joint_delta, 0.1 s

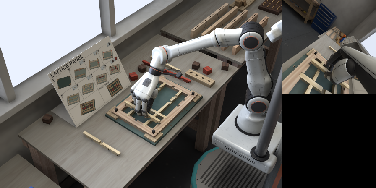R joints -25 10 108 33 62 -113, 473 361 53, 2 9 -100, -5 100 9, 9, tips 22 51 177, 34 82 178, 9 81 178, -14 61 79, -31 60 72. Torso joints 324. Base. Camera -312 1368 1318, 47 -58 -67, -78 -63 0

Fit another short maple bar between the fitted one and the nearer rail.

R511504516539500458491t501513496i499494498m499492497r500500500l501499501 B500500500
